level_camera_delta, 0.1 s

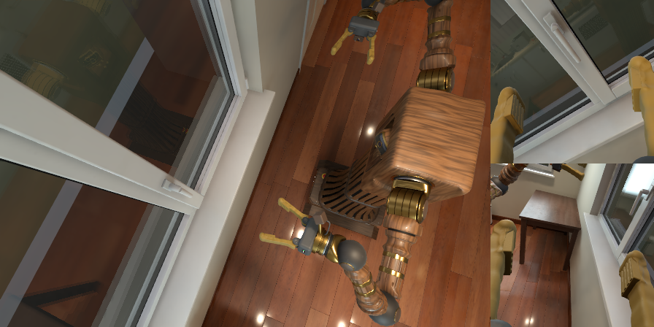R 261 742 570, -40 7 -91, -91 2 41, 100. L -4 738 57, -89 15 43, 46 32 83, 100. Camera 2179, -11 95 28, 99 11 0

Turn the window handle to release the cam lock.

R500500500 L437514530508482484500
